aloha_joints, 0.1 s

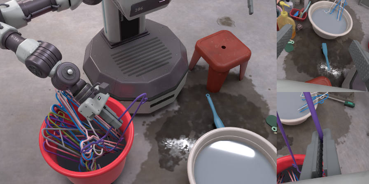R joints 55 90 -61 125 -30 -5 -119, 511 -332 512, 71 42 -57, 68 -62 39, 5. L joints -28 131 -83 131 82 21 -102, 331 423 539, 77 -43 -46, -48 -88 2, 104. Torso joints 205. Camera 928 -510 1298, -52 29 -80, 49 87 0
[-0.488, 2.288, -1.444, 2.282, 1.429, 0.365, -1.786, 1.00, 0.963, 1.576, -1.058, 2.175, -0.522, -0.085, -2.077, 0.04, 0.205]

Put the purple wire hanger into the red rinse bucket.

[-0.488, 2.288, -1.444, 2.282, 1.429, 0.365, -1.786, 1.00, 0.850, 1.569, -1.153, 2.132, -0.339, -0.101, -2.198, 0.00, 0.205]
